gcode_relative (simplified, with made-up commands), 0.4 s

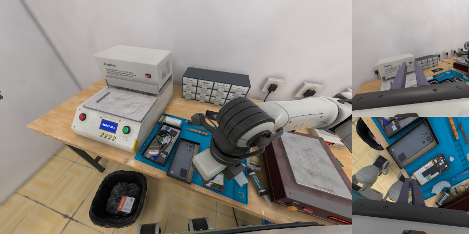R 262 -120 92, 0 0 -100, 41 -91 0, 9. L 377 345 355, 73 -68 1, -68 -73 0, 24. Base. Head -5 46. Camera 150 -7 485, 70 -6 -72, -9 -100 0

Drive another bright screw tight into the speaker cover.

T1 G91 G1 X-0.1 Y0.1 Z-0.1 A0.2 B0.2 C-50.1 S0.0
